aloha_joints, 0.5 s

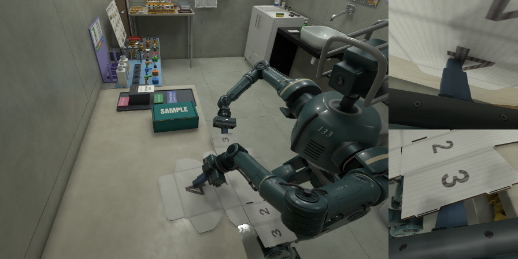R joints 67 88 -91 119 -41 44 -99, 350 -228 786, 13 82 -55, 98 -1 21, 0. L joints 101 19 -111 105 -129 68 -77, 536 24 819, 67 -5 -74, -3 100 -9, 0. Torso joints 247. Base. Camera 637 527 1525, -13 -75 -65, -99 15 2
[1.761, 0.332, -1.941, 1.834, -2.251, 1.195, -1.338, 0.00, 1.176, 1.527, -1.593, 2.075, -0.713, 0.766, -1.735, 0.00, 0.247, 0.000, 0.000, 0.000]

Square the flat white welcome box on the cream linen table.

[1.727, 0.297, -1.942, 1.634, -2.209, 1.095, -1.469, 0.00, 1.161, 1.588, -1.573, 1.966, -0.620, 0.904, -1.870, 0.00, 0.247, 0.000, 0.000, 0.000]
